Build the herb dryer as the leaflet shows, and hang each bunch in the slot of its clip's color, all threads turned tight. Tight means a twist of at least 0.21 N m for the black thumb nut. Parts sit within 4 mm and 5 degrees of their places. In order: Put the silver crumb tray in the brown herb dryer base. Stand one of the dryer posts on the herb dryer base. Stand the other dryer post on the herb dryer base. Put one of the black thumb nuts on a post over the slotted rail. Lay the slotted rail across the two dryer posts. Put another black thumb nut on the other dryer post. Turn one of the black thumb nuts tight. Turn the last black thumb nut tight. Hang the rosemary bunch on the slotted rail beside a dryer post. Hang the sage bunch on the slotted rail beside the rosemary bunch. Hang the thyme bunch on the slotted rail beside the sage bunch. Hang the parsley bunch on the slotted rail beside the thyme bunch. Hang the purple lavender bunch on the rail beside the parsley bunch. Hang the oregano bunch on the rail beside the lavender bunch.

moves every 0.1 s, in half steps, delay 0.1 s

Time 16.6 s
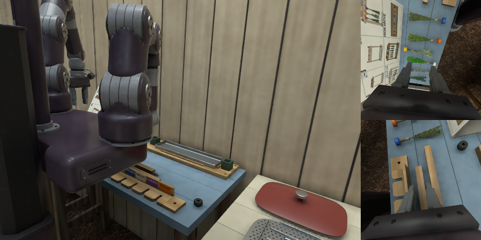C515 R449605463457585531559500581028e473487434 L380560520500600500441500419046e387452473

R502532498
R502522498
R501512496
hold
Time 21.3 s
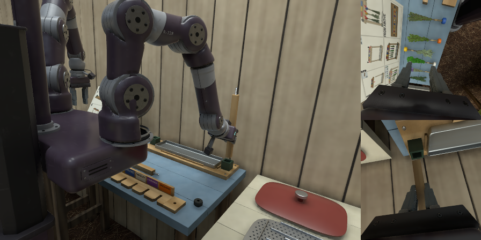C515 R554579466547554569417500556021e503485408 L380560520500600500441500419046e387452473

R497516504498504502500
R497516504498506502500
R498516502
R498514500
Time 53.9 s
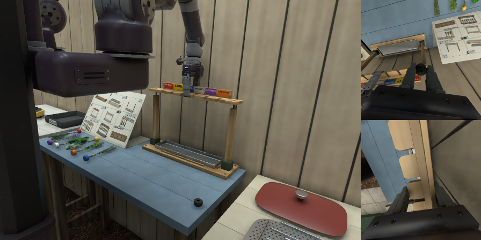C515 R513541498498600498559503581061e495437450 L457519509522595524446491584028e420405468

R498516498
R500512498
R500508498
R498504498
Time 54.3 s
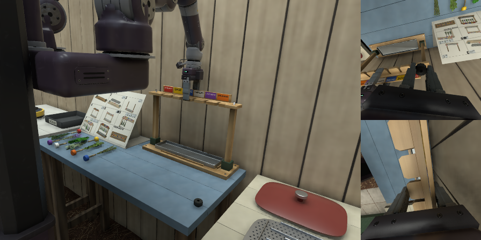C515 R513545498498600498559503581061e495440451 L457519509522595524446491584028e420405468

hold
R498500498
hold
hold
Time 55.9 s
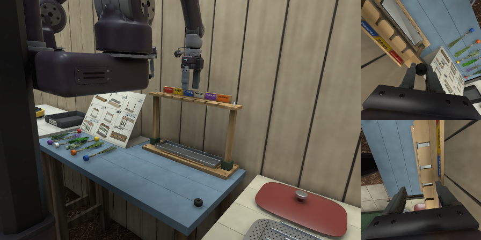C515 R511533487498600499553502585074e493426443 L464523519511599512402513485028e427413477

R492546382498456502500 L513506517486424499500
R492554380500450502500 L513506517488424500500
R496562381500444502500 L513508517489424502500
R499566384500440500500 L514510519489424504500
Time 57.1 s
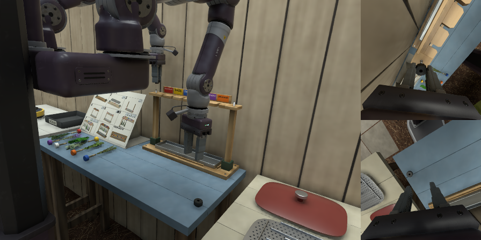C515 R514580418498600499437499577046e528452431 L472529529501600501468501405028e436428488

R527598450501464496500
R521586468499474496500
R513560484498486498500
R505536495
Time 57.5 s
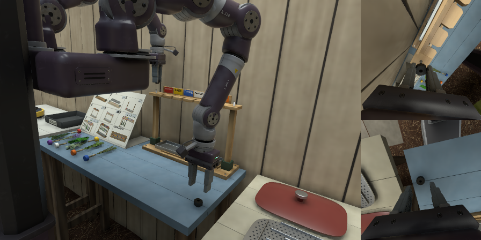C515 R520600408499600500420499559046e539474418 L472529529500600501469501405028e436428488

R502516500
R498504500500500498500
L496498497
hold
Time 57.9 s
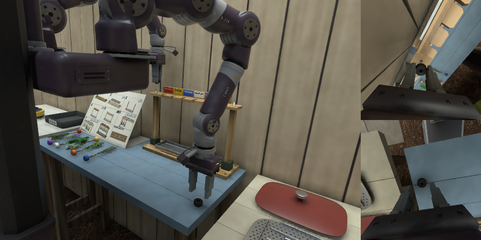C515 R520603408500600500419500559046e539479417 L472529529501600501469501405028e436428488

hold
hold
R500500502 L496498501
hold
R498498502 L496498501
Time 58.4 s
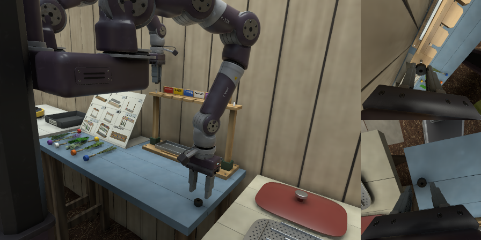C515 R520604408500600500419500559046e539479418 L472529529500600501469501405028e436428488

hold
hold
hold
R496508499 L498504498
R494520499 L498508498500498500500
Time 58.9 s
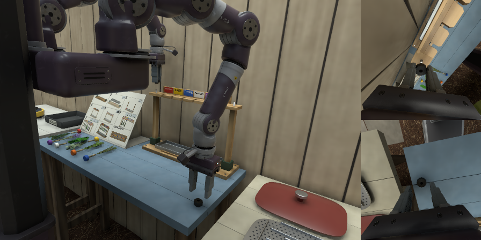C515 R520604408500600500419500559046e539479418 L472529529501600501469501405028e436428488

R494530499 L496512499
R496536499 L496514499
R496532499 L496516497498500500500
R498522500500500500475 L496516497
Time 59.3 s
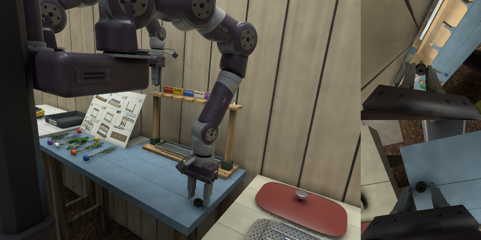C515 R519611408499600500419500559046e538486418 L472533529500600500469500405028e436430489

R498510500 L496514497500498500500
L498510500
L498504500500500500500
hold
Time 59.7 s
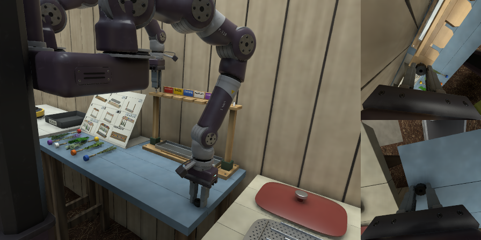C515 R519613408499600500419500559028e538489418 L472536529500600500470500405028e437432490

hold
R498498500500500500490
hold
hold
R498486498
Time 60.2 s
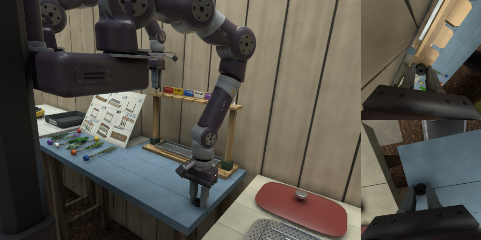C515 R519613409499600500419500559027e538489418 L472536529500600500470500405028e437432490

R498468500500498500500
R500440502500490500500
R502416509500478500500
R511398525500458500500
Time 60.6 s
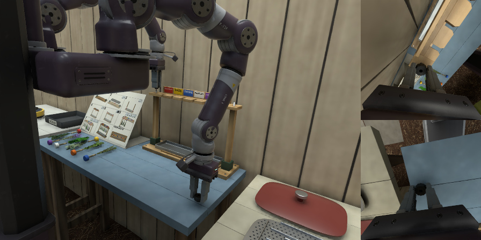C515 R520606409500600500417500556027e538482418 L472536529500600500470500405028e437432490

R520386541500438500500
R528390555500426500500 L496498499
R532400564500422502500
R533410566500420502500
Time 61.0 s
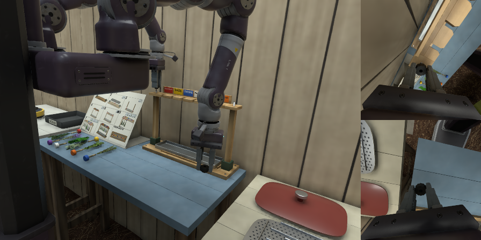C515 R524583417500600500402500518027e534457423 L472536529500600500470500405028e437432490

R533416566500418500500
R533418566500418500500
R533420566500420502500
R536418565500420500500
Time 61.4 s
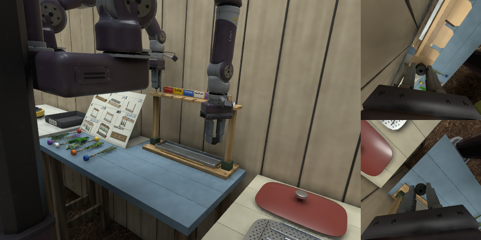C515 R532565431500600500409500459027e525438426 L472536529500600500470500405028e437432490

R535416566502418500500
R535414568502418500500
R538412571500420500500
R542410574500426500500
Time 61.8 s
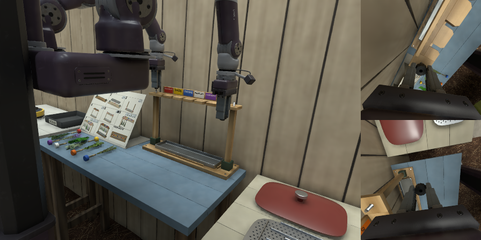C515 R540548445500600500449500414027e518426426 L471536529500600500470500405028e437432490

R542416576500434500500
R539436569500448500500
R535462558502466500500
R528484543502482500500 L498498498
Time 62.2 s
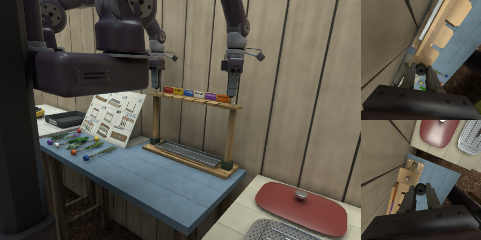C515 R549531461500600499495499400027e514423427 L471536529500600500470500405028e437432490

R517500528500492500500
R507504514
hold
R498498498502500498500
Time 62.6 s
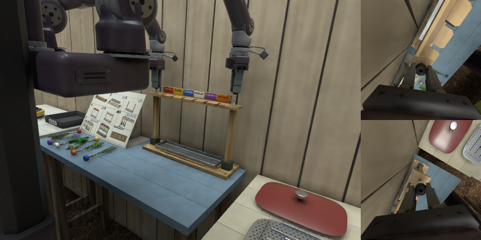C515 R554530468499600499503499400027e516428430 L472536529500600500470500405028e437432490

R496496497
hold
hold
hold
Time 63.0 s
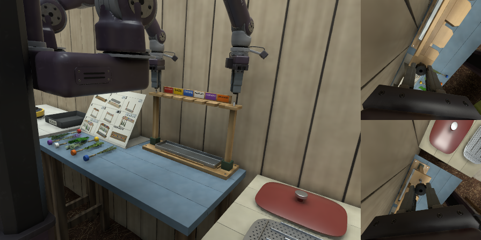C515 R554530468500600500503500400027e516427430 L471536529500600500470500405028e437432490

R498502500
R498506498
R498510498
R498512498
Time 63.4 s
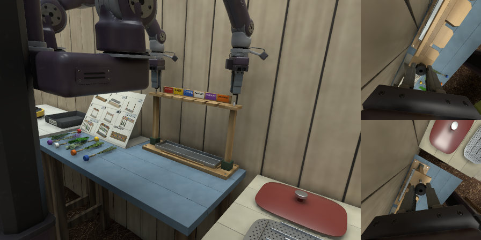C515 R554531468500600500503500400027e516428430 L472536529500600500470500405028e437432490

R498514500
R498514500
R498514500500498498500
R498512498
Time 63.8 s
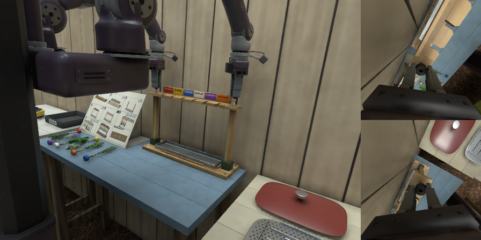C515 R554534468500600500503500400027e517430431 L472536529500600500470500405028e437432490

R496510497
R498506498
R498502500
hold
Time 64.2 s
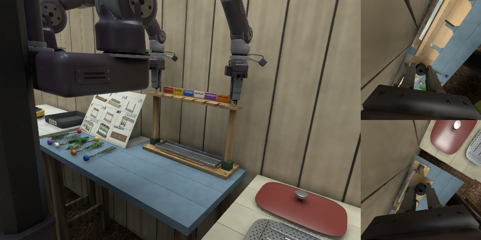C515 R554537468501600500504500400027e517431431 L472536529500600500470500405028e437432490

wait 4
R496498497
hold
hold
R498496498
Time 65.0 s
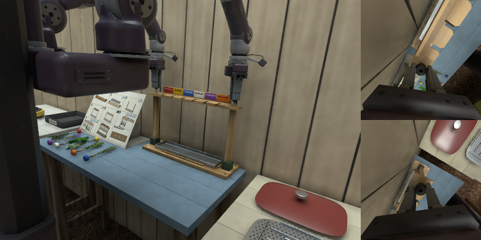C515 R554537468501600500504500400027e517431432 L472536529500600500470500405028e437432490

hold
R498498498
R498500498
R498502498 L498500498
R498504498 L498502498
R498504500 L498504500
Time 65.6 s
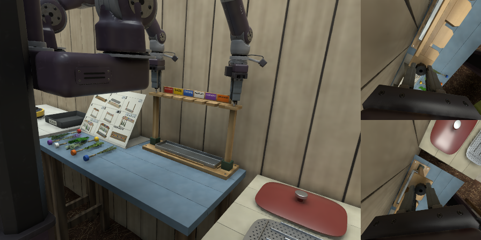C515 R554537468501600500504500400027e517431431 L472536529500600500470500405028e437432490

R498506500 L496504499
R496506499 L496506497
R496506497 L498506498
R498506498 L498506498
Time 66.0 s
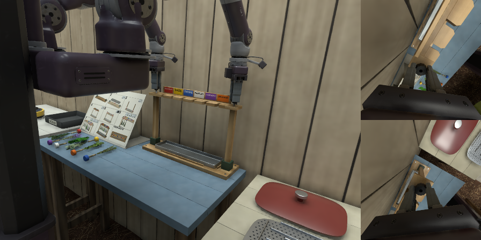C515 R554539468501600500504500400027e518432432 L471537529500600500470500405028e437432490

R498506498 L498506500
R498504498 L498506500
L498504498
R496502497 L498504498
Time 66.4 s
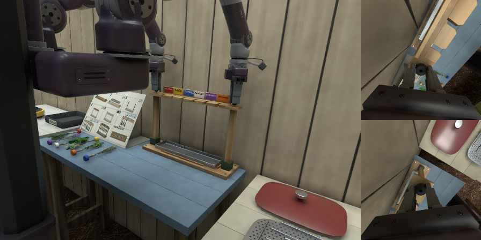C515 R554540468501600500504500400027e518433432 L472539529500600500470500405028e438434491

hold
hold
R498502500
hold
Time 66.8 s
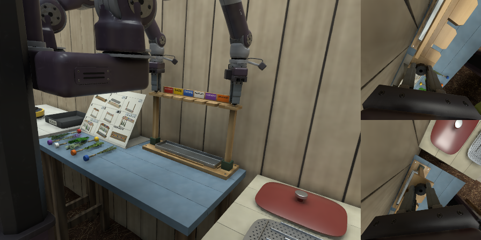C515 R554540468501600500504500400027e518433432 L472539529500600500470500405028e438434491

R498502500500506500500 L498502500500506500500
R498502498500530500500 L498502500500530500500
R498502498500560500500 L496502497500560500500
R498502498500590500500 L496502497500590500500
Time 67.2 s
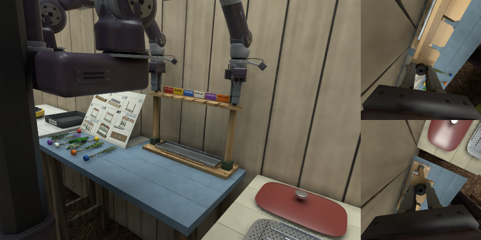C515 R554540468501600500488500401027e518434432 L472539529500600500455500410028e438434491

R498502498500610500500 L498502498500610500500
R498502498500618500500 L498502500498618500500
R498502500500620500500 L498502500498620500500
R496502499500620500500 L496502497498620500500
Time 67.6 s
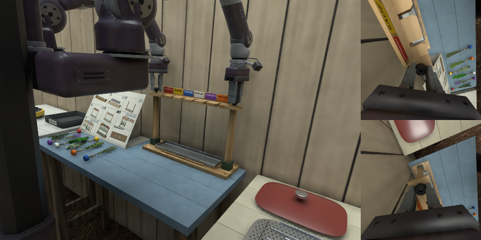C515 R554540468500600500420500440027e518434432 L472539529500600500404500471028e438434491

R496502497500618498500 L496502497500620500500
R498502498500620498500 L496502497498620500500
R498502498500620500500 L496502497498620500500
R498502498500620500500 L498502498500620500500
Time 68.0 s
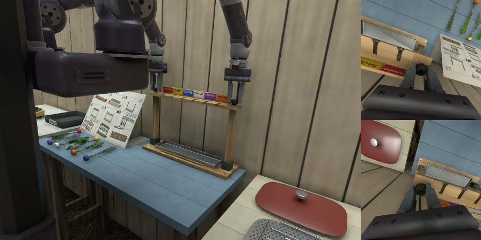C515 R554540468500600500403500524027e518434432 L472539529500600500417500556028e438434491

R498502498500620498500 L498502498500620500500
R498502498500620500500 L496502497500620500500
R498502498500620500500 L496502497500620500500
R498502498500620500500 L496502497500620502500
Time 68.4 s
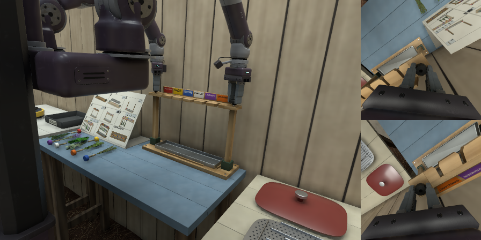C515 R554540468500600500459500591027e518434432 L472539529501600500492500600028e438434491

R496502497500620500500 L496502497500620502500
R496502499500620500500 L496502497498620500500
R496502499498616500500 L496502497498618500500
R496502497498600500500 L496502497500600502500
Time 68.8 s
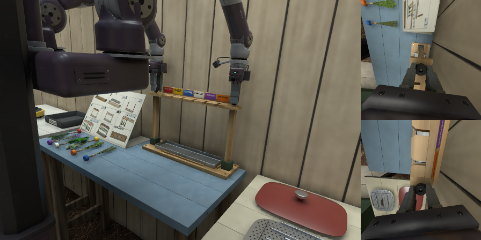C515 R554540468500600500545500589027e518434432 L472539529501600500573499569028e438434491

R496502497500578500510 L496502497500576502510
R496502497500544500507 L496502497500544502507
R496502497498516500500 L496500499500516500500
hold
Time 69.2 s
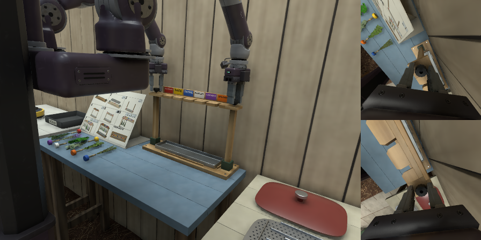C515 R554541468500600500581500559034e518434432 L472540529500600500596500528035e438435491

R498498498500494500500 L496498497500496500500
R498498498500470500500 L498498498500470500500
R498498498500440500500 L498498498500440500500
R498498500500412500500 L498498498500412500500
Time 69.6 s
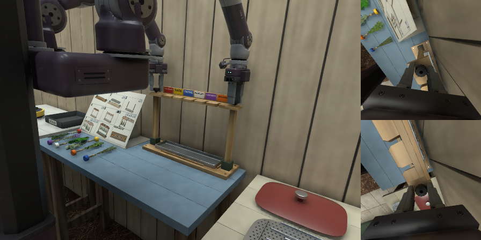C515 R554541468500600500571500571034e518434432 L472540529500600500590500543035e438434491

R498498500500392500500 L498498500500392502500
R498498500500382500500 L498498500500382502500
R498498498500382500500 L498498500500382500500
R496498497500382500500 L498498498502382500500
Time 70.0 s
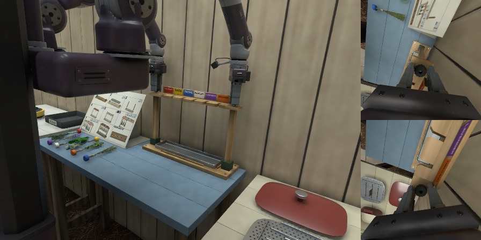C515 R554541468501600500497500600034e518434432 L472540529500600499531501595035e438435491

R496498497500382500500 L496498497502380500500
R498498498500382500500 L496498497500382500500
R498498500498380500500 L498500498500382500500
R498498500498380500500 L498500500500382500500
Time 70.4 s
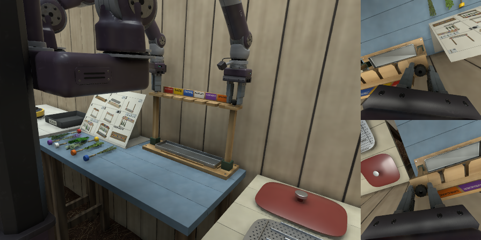C515 R554541467501600500420500560034e518434432 L471540529500600500446500584035e438434490

R498498500500382500500 L498498500500382500500
R498498498500382500500 L498498500500380500500
R496498497498382500500 L498498498500382500500
R496498497498382500500 L496498497500382500500
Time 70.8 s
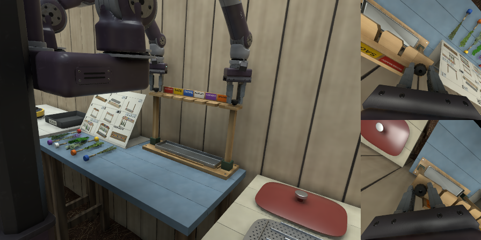C515 R554541468501600500403501475034e518434432 L472540529500600500400500510035e438435490

R498498498500382500500 L498498498500382500500
R498498498500382500500 L498500498500382500500
R498498500500384500500 L498500498500384500500
R498498500500400500500 L498498500502400500500
